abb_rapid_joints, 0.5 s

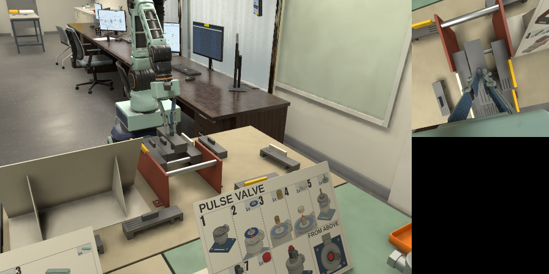R joints -3 0 -9 126 2 40 -8, 433 -36 1048, 24 0 -97, 0 -100 0, 12. Torso joints 365. Base. Camera 1519 -496 1557, -79 45 -42, 49 87 2
MoveAbsJ [-3.4,0.2,-9.4,126.1,2.1,40.1,-7.5], vmax, fine, tool0;
g_MoveTo 11.6;
Set_torso [364.8];
Set_base [0.0,0.0,0.0];

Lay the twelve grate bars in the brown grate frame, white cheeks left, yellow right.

MoveAbsJ [-4.3,0.9,-8.5,127.9,2.3,37.9,-6.3], vmax, fine, tool0;
g_MoveTo 0.0;
